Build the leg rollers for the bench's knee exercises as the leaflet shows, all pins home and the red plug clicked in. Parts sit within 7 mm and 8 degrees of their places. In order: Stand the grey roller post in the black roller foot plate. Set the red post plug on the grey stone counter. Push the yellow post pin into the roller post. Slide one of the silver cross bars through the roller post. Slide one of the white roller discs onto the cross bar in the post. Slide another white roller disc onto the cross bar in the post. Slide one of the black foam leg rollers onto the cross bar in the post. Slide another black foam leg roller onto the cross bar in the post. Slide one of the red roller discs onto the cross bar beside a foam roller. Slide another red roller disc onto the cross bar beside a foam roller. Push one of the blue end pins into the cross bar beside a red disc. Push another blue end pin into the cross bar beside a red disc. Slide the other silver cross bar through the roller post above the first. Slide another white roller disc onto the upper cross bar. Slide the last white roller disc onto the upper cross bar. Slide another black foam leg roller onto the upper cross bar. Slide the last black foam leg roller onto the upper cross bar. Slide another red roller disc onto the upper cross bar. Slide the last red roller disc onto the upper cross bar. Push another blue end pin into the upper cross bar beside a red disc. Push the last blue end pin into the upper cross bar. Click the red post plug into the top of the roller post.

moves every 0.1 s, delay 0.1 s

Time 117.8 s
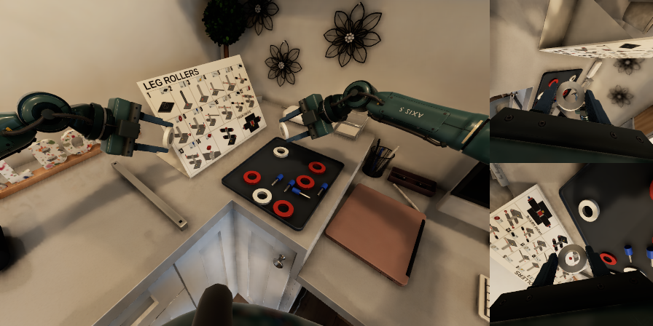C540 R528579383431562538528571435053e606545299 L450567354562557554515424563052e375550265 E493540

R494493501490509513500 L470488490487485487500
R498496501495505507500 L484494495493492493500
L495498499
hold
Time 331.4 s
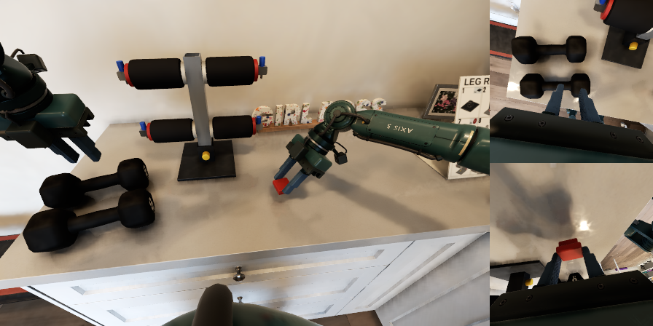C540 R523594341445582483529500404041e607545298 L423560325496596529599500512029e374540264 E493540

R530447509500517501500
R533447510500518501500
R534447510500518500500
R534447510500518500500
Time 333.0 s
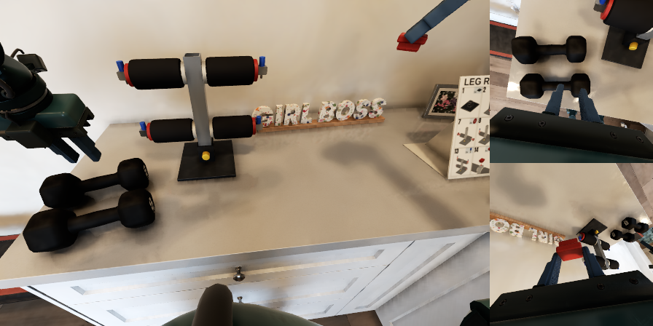C540 R573514355452582533443499418041e617519283 L423560325496596529599500512029e374540264 E493540

hold
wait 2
R499501501
hold
hold
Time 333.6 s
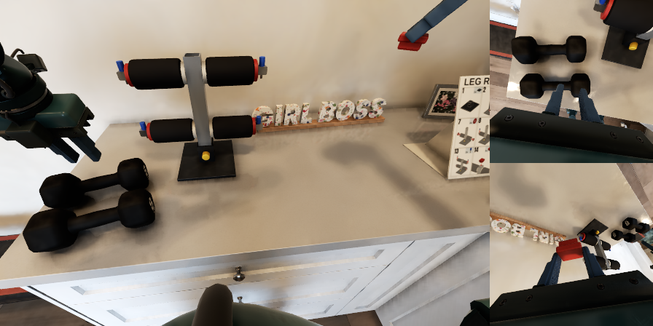C540 R573514355453582533442500418041e617519283 L423560325496596529599500512029e374540264 E493540

hold
B500500502
B500499511
B499499523
B499499536
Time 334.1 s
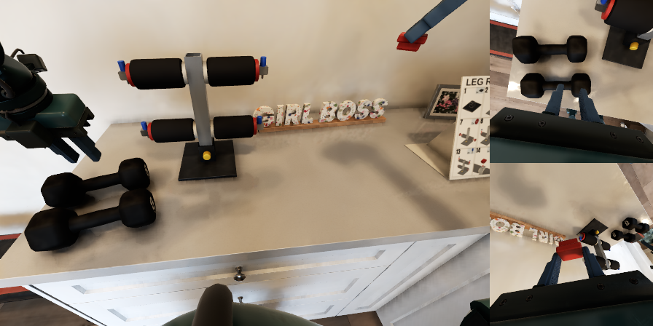C540 R573514355453582533442500418041e616519283 L423560325496596529599500512029e374540264 E493540

B499500547
B499499557
R499500500 B499499564
B498499572
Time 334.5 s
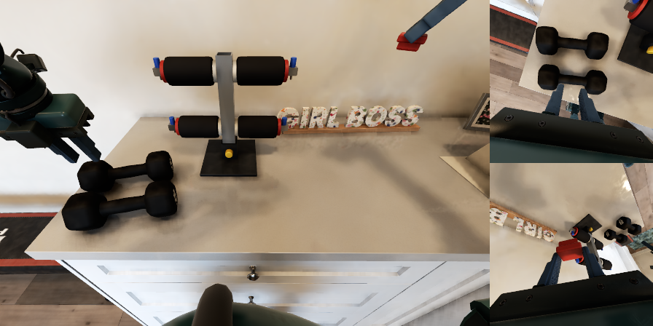C540 R573514355453582533442500418041e617519283 L423560325496596529599500512029e374540264 E493540

B498499575
B498499578
B499498578
B498498578
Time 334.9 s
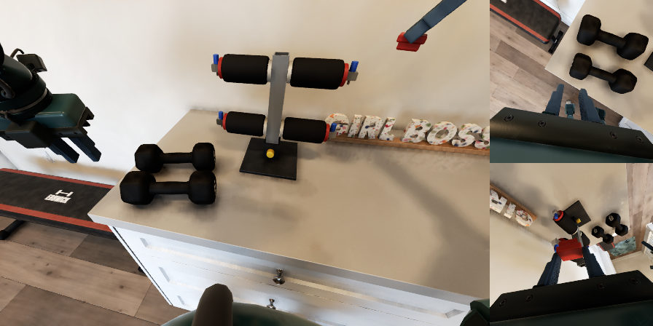C540 R572514355453582533442500418041e617519283 L423560325496596529599500512029e374540264 E493540

B498499574
B498499569
B499499560
B499499552
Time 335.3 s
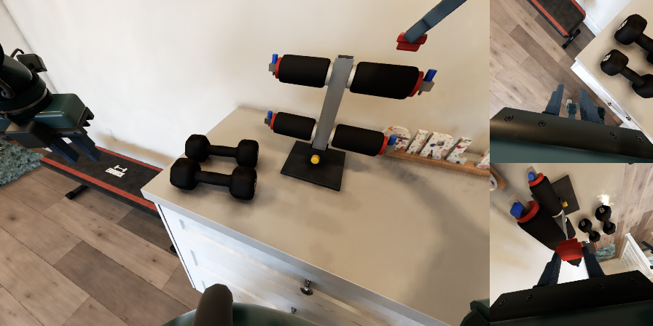C540 R572514355453582533442500418041e617519283 L423560325496596529599500512029e374540264 E493540

B499499542
B499499531
B500500518
hold
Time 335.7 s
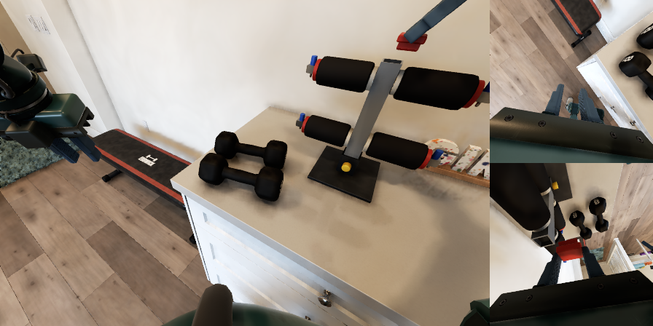C540 R572514355453582533442500418041e617519283 L423560325496596529599500512029e374540264 E493540

hold
hold
hold
hold
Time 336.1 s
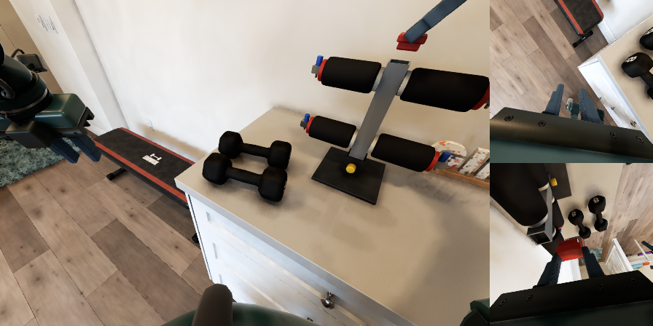C540 R572514355453582533442500418041e616519283 L423560325496596529599500512029e374540264 E493540

R507500512
R515500523500499499500
R518503528
R517506526499500498500
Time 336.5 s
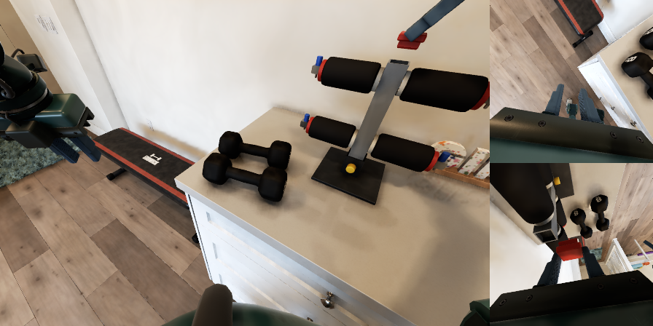C540 R576514361453582532443500418041e612517287 L423560325496596529599500512029e374540264 E493540

R512511518
R507513511
R503510504501500500500
hold
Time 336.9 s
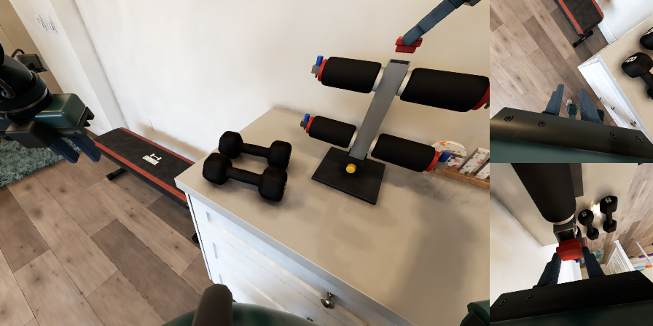C540 R581519368454583532443500418041e611517290 L423560325496596529599500512029e374540264 E493540

hold
R500499500
hold
R500500500
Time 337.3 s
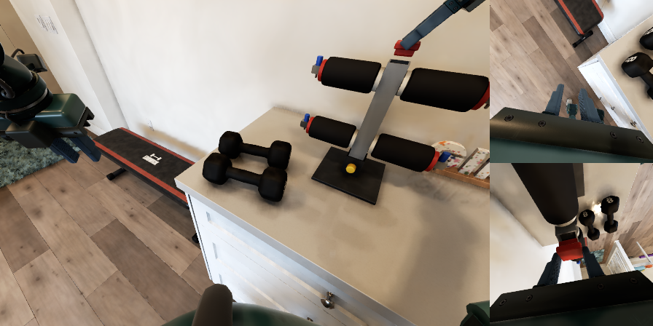C540 R581519368454583532443500418041e611517290 L423560325496596529599500512029e374540264 E493540

R500502500501500499500
R500505501502500499500
R500506502502500499500
R500506501
